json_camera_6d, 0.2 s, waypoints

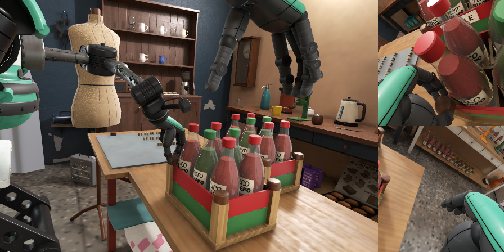R 88 -55 327, -7 98 21, 97 1 25, 96, tips 15 -12 123, 21 106 124, 4 106 125, -13 107 122, -28 104 102. L -48 91 716, -5 98 21, -51 15 -85, 24, tips 17 -29 124, 24 -68 125, 6 -68 124, -11 -43 56, -22 -42 51. Base. Camera 368, 6 -98 -21
{"right": {"position": [0.088, -0.055, 0.327], "rotation": [-0.240, -0.221, 0.945, 0.968, 0.013, 0.249], "gripper": 0.096, "thumb": [0.015, -0.012, 0.123], "index": [0.021, 0.106, 0.124], "middle": [0.004, 0.106, 0.125], "ring": [-0.013, 0.107, 0.122], "little": [-0.028, 0.104, 0.102]}, "left": {"position": [-0.048, 0.091, 0.716], "rotation": [0.859, 0.149, -0.490, -0.509, 0.151, -0.847], "gripper": 0.024, "thumb": [0.017, -0.029, 0.124], "index": [0.024, -0.068, 0.125], "middle": [0.006, -0.068, 0.124], "ring": [-0.011, -0.043, 0.056], "little": [-0.022, -0.042, 0.051]}, "base": [0.000, 0.000, 0.000]}

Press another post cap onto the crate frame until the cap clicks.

{"right": {"position": [0.088, -0.055, 0.328], "rotation": [-0.240, -0.221, 0.945, 0.968, 0.014, 0.250], "gripper": 0.096, "thumb": [0.015, -0.012, 0.123], "index": [0.021, 0.106, 0.124], "middle": [0.004, 0.106, 0.125], "ring": [-0.013, 0.107, 0.122], "little": [-0.028, 0.104, 0.102]}, "left": {"position": [-0.049, 0.098, 0.718], "rotation": [0.859, 0.151, -0.490, -0.509, 0.150, -0.847], "gripper": 0.009, "thumb": [0.021, -0.067, 0.106], "index": [0.021, -0.047, 0.118], "middle": [0.006, -0.050, 0.117], "ring": [-0.011, -0.043, 0.056], "little": [-0.021, -0.041, 0.051]}, "base": [0.000, 0.000, 0.000]}
